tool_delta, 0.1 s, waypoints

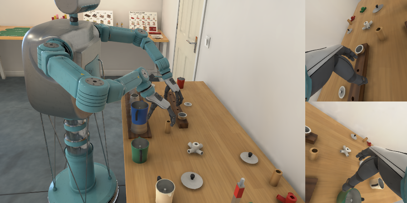R 63 563 869, -1 100 1, 95 1 -30, 96, tips 15 -11 123, 22 104 124, 4 104 125. L 147 637 1189, 0 100 1, -75 -1 66, 74, tips 15 -2 124, 21 -91 126, 4 -91 125. Base. Camera 1532, 2 48 88, 100 -5 0

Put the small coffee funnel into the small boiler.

R439579536499500506500t500500500i500500501m500500500 L525414506500500508501t500501500i500500500m500500500
